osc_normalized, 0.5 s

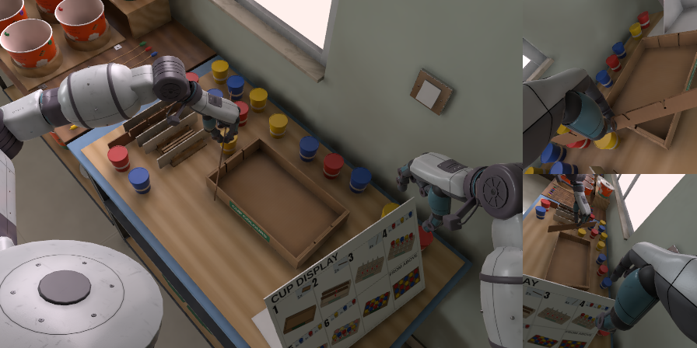R 653 -359 390, 0 0 -100, 64 77 0, 48, tips 22 11 153, 22 104 155, 8 55 93. L 758 158 151, 1 0 -100, -59 81 -1, 0, tips 21 -50 153, 25 -67 154, 9 -56 79. Camera 112 -285 1169, 49 24 -84, 48 -88 2

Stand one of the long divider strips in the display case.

[0.000, 0.000, 0.000, 0.000, 0.000, 0.000, 0.19, 0.000, 0.000, 0.000, 0.000, 0.000, 0.000, 0.000, 0.000, 0.000, 0.009, -0.536, 0.000, 0.058, 0.035, 0.566, 1.00, 0.000, 0.000, 0.000, 0.000, 0.000, 0.000, 0.000, 0.000, 0.000]
